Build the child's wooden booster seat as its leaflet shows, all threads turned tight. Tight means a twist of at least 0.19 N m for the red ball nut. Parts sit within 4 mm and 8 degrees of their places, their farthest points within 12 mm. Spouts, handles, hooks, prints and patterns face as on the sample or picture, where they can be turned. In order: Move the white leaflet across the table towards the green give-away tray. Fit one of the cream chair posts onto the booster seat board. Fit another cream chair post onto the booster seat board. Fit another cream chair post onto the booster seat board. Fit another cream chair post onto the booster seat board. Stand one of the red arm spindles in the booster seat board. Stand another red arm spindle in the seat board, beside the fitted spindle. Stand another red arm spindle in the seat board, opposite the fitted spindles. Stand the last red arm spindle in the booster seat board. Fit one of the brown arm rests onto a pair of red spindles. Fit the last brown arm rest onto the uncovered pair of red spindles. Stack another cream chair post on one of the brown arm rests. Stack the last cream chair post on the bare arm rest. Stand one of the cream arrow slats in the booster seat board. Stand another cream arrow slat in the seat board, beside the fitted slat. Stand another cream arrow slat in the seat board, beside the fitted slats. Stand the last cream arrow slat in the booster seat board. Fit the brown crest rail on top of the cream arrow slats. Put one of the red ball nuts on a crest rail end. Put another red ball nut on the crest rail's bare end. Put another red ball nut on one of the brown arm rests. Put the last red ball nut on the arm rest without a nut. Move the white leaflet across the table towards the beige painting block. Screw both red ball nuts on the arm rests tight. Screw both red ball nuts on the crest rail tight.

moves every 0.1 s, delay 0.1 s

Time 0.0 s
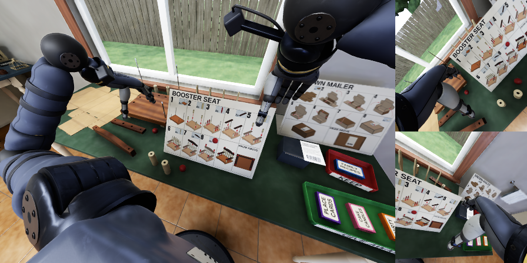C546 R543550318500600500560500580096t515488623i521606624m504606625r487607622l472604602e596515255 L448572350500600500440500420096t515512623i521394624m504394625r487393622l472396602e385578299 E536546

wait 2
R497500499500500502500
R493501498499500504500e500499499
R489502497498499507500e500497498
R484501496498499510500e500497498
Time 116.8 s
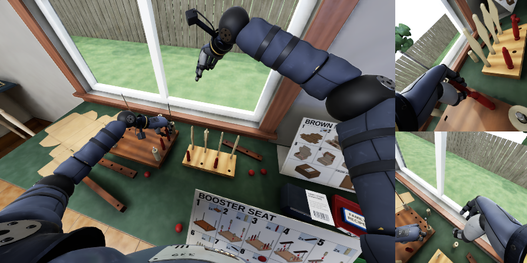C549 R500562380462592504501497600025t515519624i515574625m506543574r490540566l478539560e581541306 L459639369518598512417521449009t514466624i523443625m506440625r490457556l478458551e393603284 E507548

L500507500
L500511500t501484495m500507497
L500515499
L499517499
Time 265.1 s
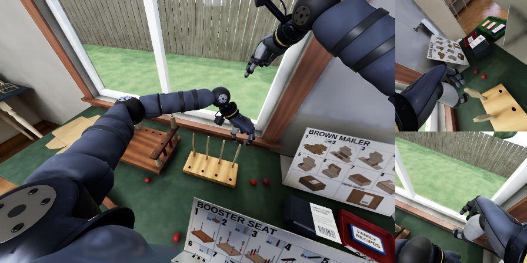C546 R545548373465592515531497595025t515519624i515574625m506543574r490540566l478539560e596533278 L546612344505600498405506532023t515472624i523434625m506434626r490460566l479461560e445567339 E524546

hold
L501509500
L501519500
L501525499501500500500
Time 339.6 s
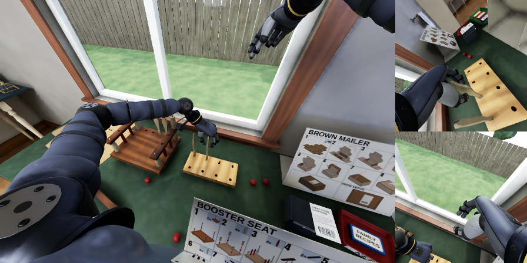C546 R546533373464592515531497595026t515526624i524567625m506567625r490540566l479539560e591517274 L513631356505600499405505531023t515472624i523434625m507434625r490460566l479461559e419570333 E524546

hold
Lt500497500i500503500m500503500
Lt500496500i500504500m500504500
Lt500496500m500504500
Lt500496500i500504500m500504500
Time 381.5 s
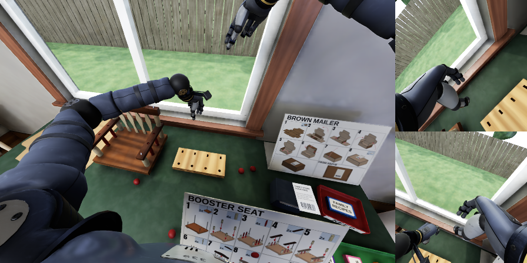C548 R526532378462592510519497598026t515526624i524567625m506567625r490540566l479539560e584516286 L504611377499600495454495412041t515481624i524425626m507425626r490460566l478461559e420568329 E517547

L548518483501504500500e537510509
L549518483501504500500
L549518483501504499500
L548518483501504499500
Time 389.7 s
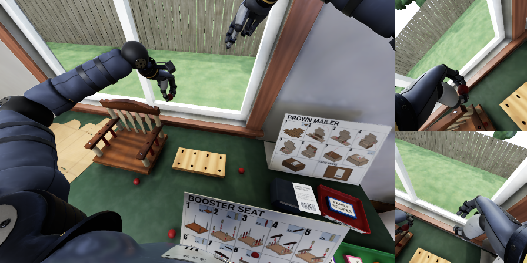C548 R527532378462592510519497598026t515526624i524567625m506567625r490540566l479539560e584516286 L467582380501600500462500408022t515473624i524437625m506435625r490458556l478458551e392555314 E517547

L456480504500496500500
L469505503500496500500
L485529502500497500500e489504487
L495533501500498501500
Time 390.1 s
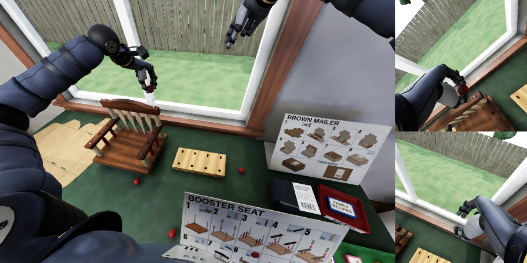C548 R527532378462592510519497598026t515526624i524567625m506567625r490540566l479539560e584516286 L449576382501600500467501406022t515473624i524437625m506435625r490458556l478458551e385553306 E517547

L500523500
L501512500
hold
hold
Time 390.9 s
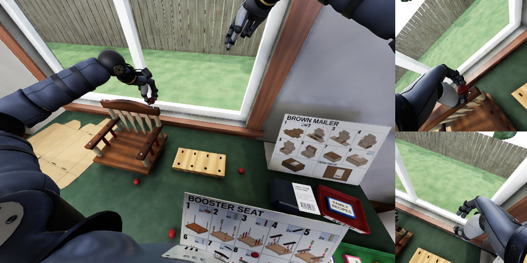C548 R526532378462592510519497598026t515526624i524567625m506567625r490540566l479539560e584516286 L447590382500600500469500405023t514474624i524437625m506435625r490458556l478458551e382556303 E517547

L500510499
L501508500
L501506500
L500506500
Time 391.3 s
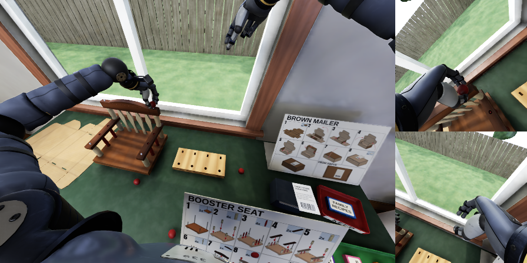C548 R527532378462592510519497598026t515526624i524567625m506567625r490540566l479539560e585516286 L447595382500600500468500405023t514474624i524437625m506435625r490457556l478458551e382558303 E517547

hold
Lt501485496m500507498
hold
hold
L500501500500509500500
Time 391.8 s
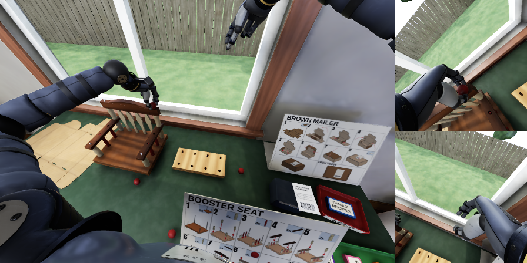C548 R526532378462592510519497598026t515526624i524567625m506567625r490540566l479539560e584516286 L447596382500600500469501405022t514473624i524437625m506435626r490457556l478458551e382558303 E517547

L500500500500520500500
L500500500500531500500
L499501500500539500500
L499501500500544500500
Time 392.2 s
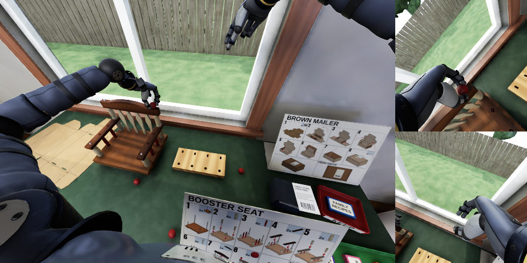C548 R526532378462592510519497598026t515526624i524567625m506567625r490540566l479539560e585516286 L447596382500600500437500422022t514473624i524437625m506435626r490457556l478458551e382558303 E517547

L500501501500546500500
L500500501500541499500e517503519
L500500501500531499500t501486496
L500500501500519500500t500493498i499503499m500503499
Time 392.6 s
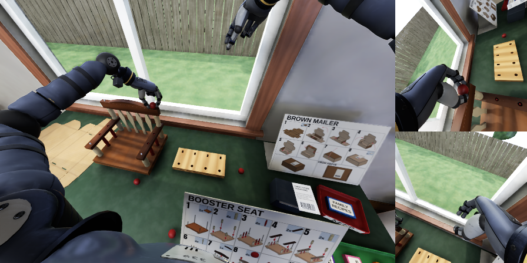C548 R527532378462592510519497598026t515526624i524567625m506567625r490540566l479539560e585516286 L447596382501600500405501468022t515474624i524437625m506436626r490457556l478458551e387560308 E517547

Lt499500500i500499500m500499500
Lt499501500i500498500m500498500
Lt499502500i500497500m500497500
Lt499503500i500496500m500496500
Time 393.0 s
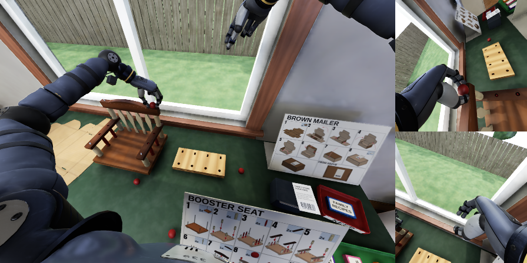C548 R527532378462592510519497598026t515526624i524567625m506567625r490540566l479539560e584516286 L447596382501600500401501485026t515476625i524435625m506434626r490457556l478458551e390560311 E517547

Lt500506500i500493500m500493500r500501502l500501502
Lt500504500r500501504l501502503
Lt501501500r500503505l501502506
Lr500501506l500501504
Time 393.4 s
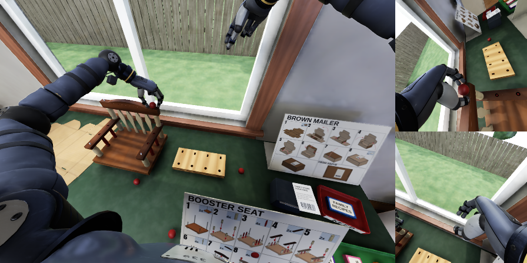C548 R526532378462592510519497598026t515526624i524567625m506567625r490540566l479539560e584516286 L447596382501600500401501484038t515480624i524428625m506427626r490459559l478460553e390560311 E517547

hold
Lr500500504l500500502
Lr500500502
Lr500500502l501500502
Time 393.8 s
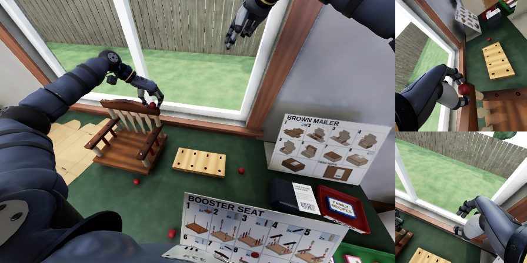C548 R526532378462592510519497598026t515526624i524567625m506567625r490540566l479539560e584516286 L447596382501600500401501484037t515479624i524428625m506427626r490460564l478461557e390560311 E517547

hold
Lr500500501
L500494500l500500501
L500484500i500499500
L500472499t500502500i500497500m500498500
L500461499
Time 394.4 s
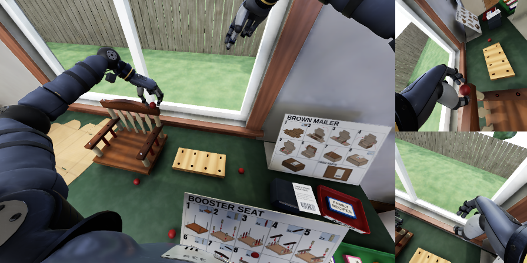C548 R526532378462592510519497598026t515526624i524567625m506567625r490540566l479539560e584516286 L447591382501600500401501484037t515479624i524427625m506427626r490460566l478461560e391558312 E517547

L509465496500498500500
L523480490500496500500
L533499485500495501500
L539514483500495500500e498502498
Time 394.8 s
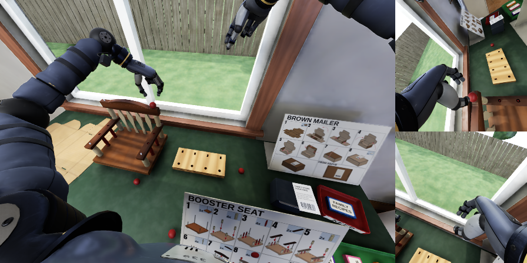C548 R526532378462592510519497598026t515526624i524567625m506567625r490540566l479539560e584516286 L452579380501600500402501481041t515481624i524425625m506425626r490460566l478461560e392556313 E517547

L542523481500496500500
L543525480500496500500
L543525481500496500500
L542525481500496499500
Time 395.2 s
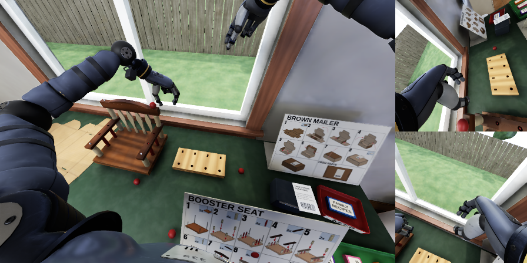C548 R526532378462592510519497598026t515526624i524567625m506567625r490540566l479539560e584516286 L470588372500600500403500475041t515481624i524425625m506425626r490460566l478461560e392558313 E517547

L542525481500496499500
L542525480500496500500e513506510
L543524480500496500500
L543524481500495500500
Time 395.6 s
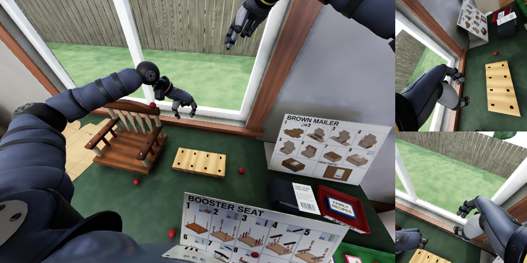C548 R527532378462592510519497598026t515526624i524567625m506567625r490540566l479539560e584516286 L491600362500600500405500468041t515481624i524425625m506425626r490460566l478461560e400562319 E517547

L542525481500495500500
L542524481500496499500
L542524481500496499500
L542525481500496500500
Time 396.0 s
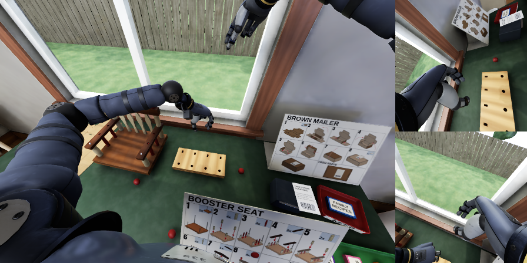C548 R526532378462592510519497598026t515526624i524567625m506567625r490540566l479539560e584516286 L507610354500600500407500462041t515481624i524425625m506425626r490460566l478461560e408567323 E517547

L542524481500496500500e535513512
L542525481500496500500
L542524481500495500500
L542524481500495500500
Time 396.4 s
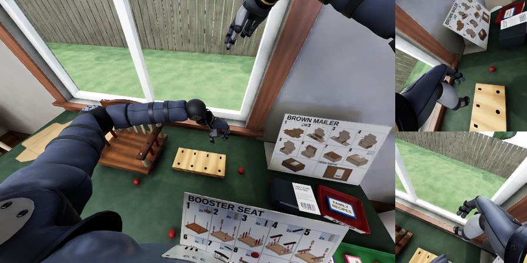C548 R526532378462592510519497598026t515526624i524567625m506567625r490540566l479539560e584516286 L526621346500600499410500457041t515481624i524425625m506425626r490460566l478461560e424573329 E517547

L542524481501496500500
L542525480501496500500
L542526481500496499500e542518496
L540528482500496500500
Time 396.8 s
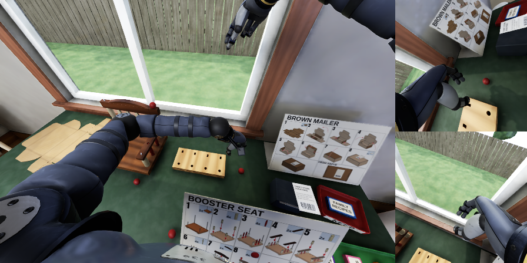C548 R526532378462592510519497598026t515526624i524567625m506567625r490540566l479539560e584516286 L547633336500600500414500450041t515481624i524425625m506425626r490460566l478461560e447584328 E517547

L529533486500496500500
L515539493500496500500
L504536498
L500526499501499499500
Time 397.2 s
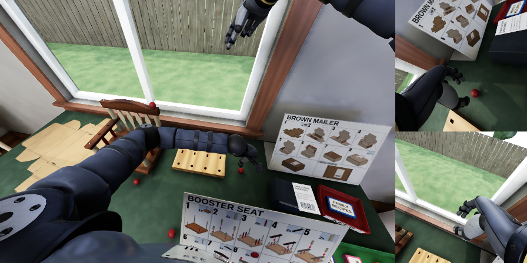C548 R526532378462592510519497598026t515526624i524567625m506567625r490540566l479539560e584516286 L557647332499600499416499445041t515481624i524425625m506425626r490460566l478461560e456591325 E517547

L499516500
hold
hold
hold
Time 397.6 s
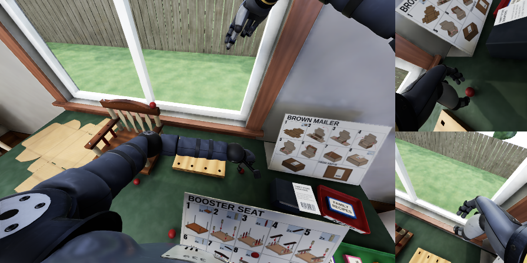C548 R526532378462592510519497598026t515526624i524567625m506567625r490540566l479539560e584516286 L558655331500600500417500445041t515481624i524425625m506425626r490460566l478461560e457595322 E517547

L499501500
L499506500
L500512500
L500517500e503504497
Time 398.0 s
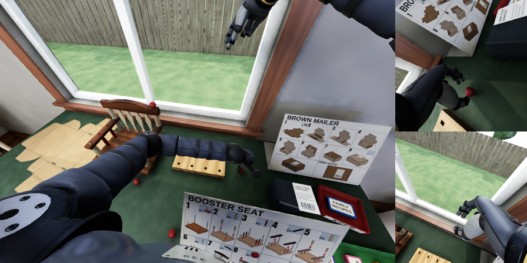C548 R526532378462592510519497598026t515526624i524567625m506567625r490540566l479539560e584516286 L558656331500600500417500444041t515481624i524425625m506425626r490460566l478461560e457596322 E517547

L500519499
L500517500
L500513500
L500507500
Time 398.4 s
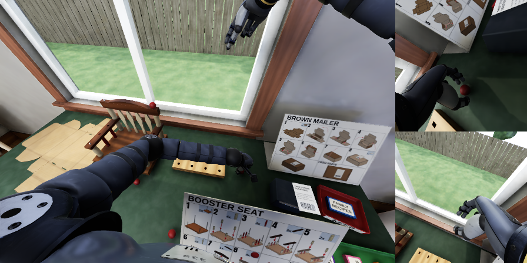C548 R526532378462592510519497598026t515526624i524567625m506567625r490540566l479539560e584516286 L558664331500600500417500444041t515481624i524425625m506425626r490460566l478461560e458599320 E517547

hold
hold
Lt500495500i500505500m500505500
Lt500494500m500506500
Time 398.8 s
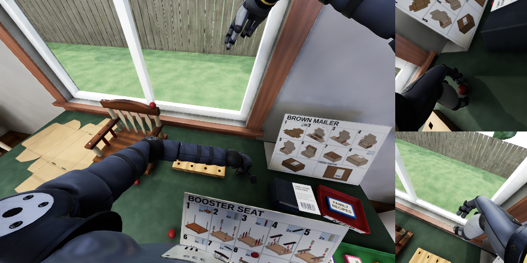C548 R526532378462592510519497598026t515526624i524567625m506567625r490540566l479539560e584516286 L558665331500600500417500445041t515481624i524425625m506425626r490460566l478461560e458599319 E517547

Li500505500m500506500
Lt500495500i500505500m500506500
Lt500496500i500505500m500506500
Lt500496500i500505500m500506500
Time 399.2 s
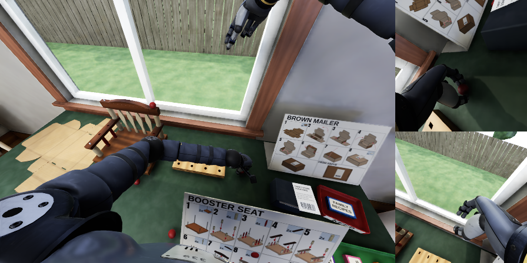C548 R526532378462592510519497598026t515526624i524567625m506567625r490540566l479539560e584516286 L558665331500600500417500445027t515474625i524432625m506433626r490460566l478461560e458599319 E517547

Lt500501500i500506500m500501499
Lt500498500i499501500m500502499
Lt500492498i499502499m500504498r500500499l501500499
Lt501485496i499503498m500507498r500500497l501500497
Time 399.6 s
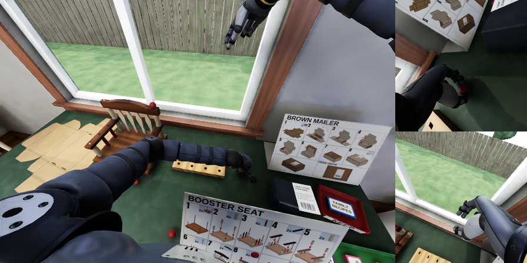C548 R526532378462592510519497598026t515526624i524567625m506567625r490540566l479539560e584516286 L558665332500600500417500445025t515474625i524435626m506435626r490460566l479461559e458599320 E517547

Lt501488497m500506498
Li499505499r500500497
Lm499507498r500500497l500500498
Li499506499l500500498
